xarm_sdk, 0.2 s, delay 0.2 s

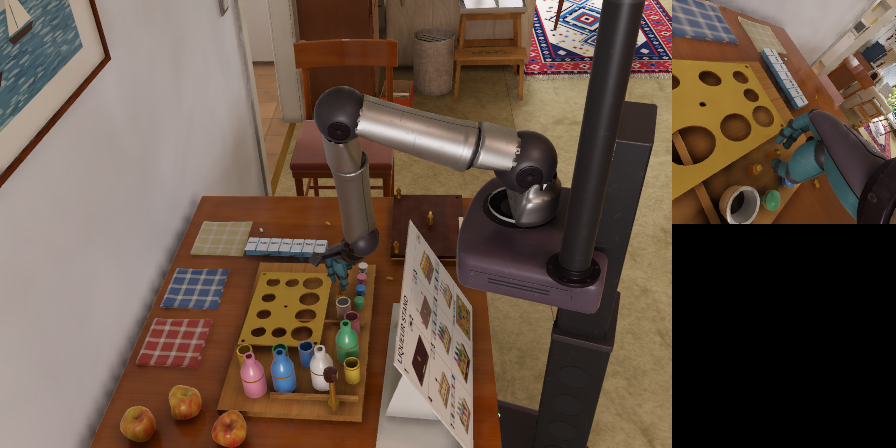R 473 -26 63, 0 0 -100, 73 -69 0, 22, tips 15 28 124, 24 65 126, 6 65 125, -10 40 66, -22 40 59. Base. Camera -72 1106 1200, 34 -72 -61, -92 -38 -7
arm.set_servo_cartesian([473.5, -25.7, 62.9, -179.9, 0.0, 46.7])
arm.set_gripper_position(196)
arm.move_thumb(15.3, 27.7, 124.2)
arm.move_index(24.1, 64.6, 126.0)
arm.move_middle(6.2, 65.0, 125.5)
arm.move_ring(-10.1, 40.1, 65.9)
arm.move_little(-21.7, 39.5, 59.0)
base.move(0.0, 0.0, 0.0)

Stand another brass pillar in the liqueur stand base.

arm.set_servo_cartesian([473.9, -25.7, 41.1, -179.9, 0.0, 46.7])
arm.set_gripper_position(77)
arm.move_thumb(15.3, 32.6, 124.2)
arm.move_index(24.0, 55.5, 125.3)
arm.move_middle(6.2, 57.0, 125.5)
arm.move_ring(-10.2, 40.0, 65.9)
arm.move_little(-21.7, 39.7, 59.0)
base.move(0.1, 0.0, 0.0)
